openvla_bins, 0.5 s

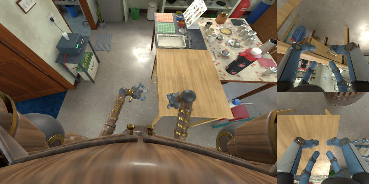R 291 86 861, 2 21 98, -67 -72 17, 44, tips 0 -32 178, 32 0 179, 0 31 178, -31 0 179. L 57 1 1051, 63 -1 78, -77 16 62, 72, tips 0 46 179, 46 -1 179, 0 -47 179, -46 0 179. Base. Camera 1077, 0 -44 -90

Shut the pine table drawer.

128 128 128 128 128 128 57 128 128 128 128 128 128 128 128 128 128 128 128 99 143 93 124 111 132 91 128 127 128 127 129 128 128 129 128 129 128 128 128 128 128
